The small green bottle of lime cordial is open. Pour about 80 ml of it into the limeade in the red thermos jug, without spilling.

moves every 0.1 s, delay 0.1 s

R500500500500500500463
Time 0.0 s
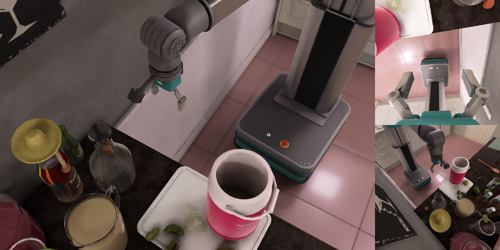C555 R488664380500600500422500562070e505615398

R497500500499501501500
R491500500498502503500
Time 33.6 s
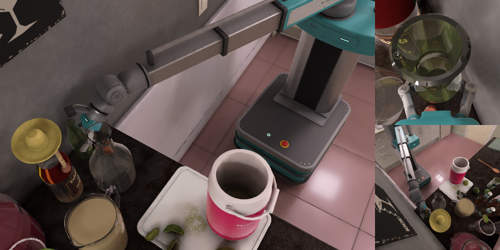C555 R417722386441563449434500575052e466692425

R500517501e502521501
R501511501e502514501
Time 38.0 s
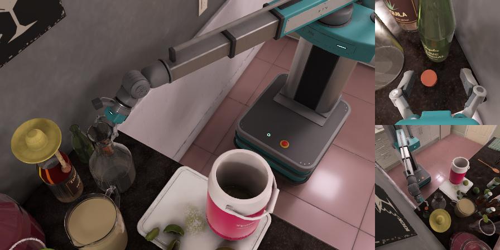C555 R431728398440561448434500575066e481698438

hold
hold
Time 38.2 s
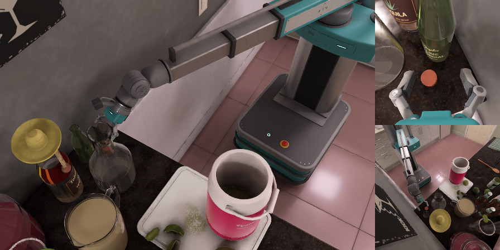C555 R431728398440561448434500575066e481698438

hold
hold
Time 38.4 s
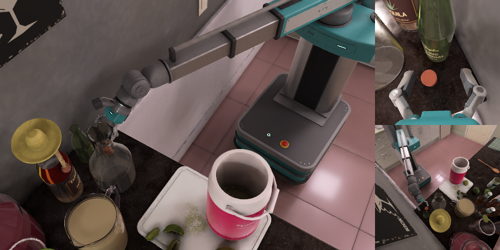C555 R431728398440561448434500575066e481698438

hold
hold
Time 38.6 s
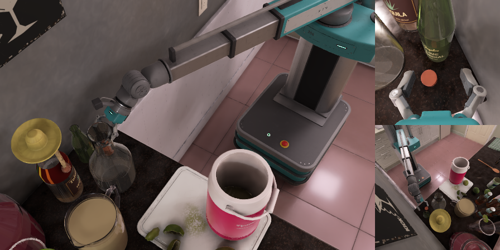C555 R431728398440561448434500575066e481698438

hold
hold
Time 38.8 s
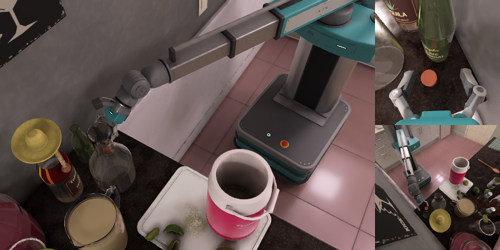C555 R431728398440561448434500575066e481698438

hold
hold
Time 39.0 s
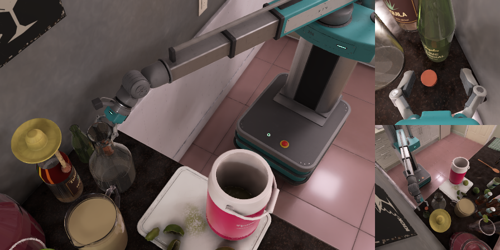C555 R431728398440561448434500575066e481698438

hold
hold
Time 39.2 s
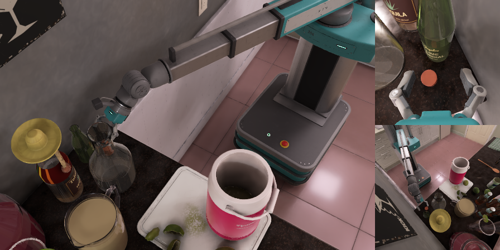C555 R431728398440561448434500575066e481698438

hold
hold
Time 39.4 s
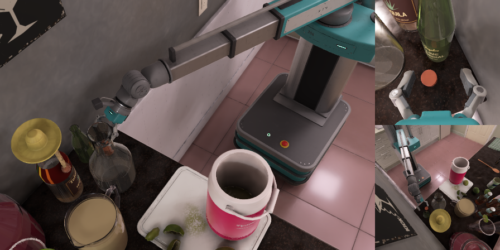C555 R431728398440561448434500575066e481698438

hold
hold
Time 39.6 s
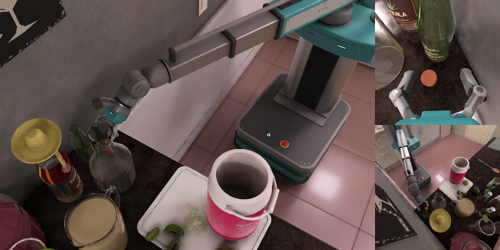C555 R431728398440561448434500575066e481698438

hold
hold
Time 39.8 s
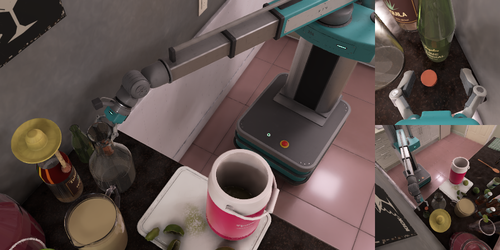C555 R431728398440561448434500575066e481698438

hold
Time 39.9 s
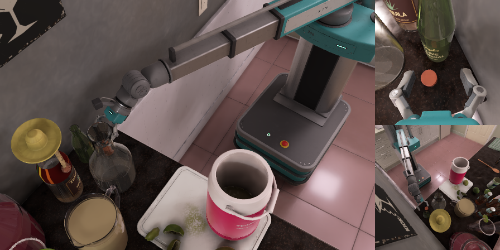C555 R431728398440561448434500575066e481698438

hold
hold
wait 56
done
